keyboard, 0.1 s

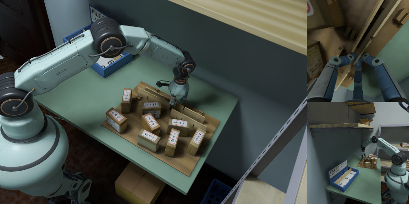R 182 992 808, -1 100 -2, 52 2 85, 0, tips 0 -10 147, 5 4 146, -6 4 146. Base. Camera 1047, 6 78 63, 100 -8 0

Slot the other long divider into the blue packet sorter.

> r7 z9 index 1 1 1
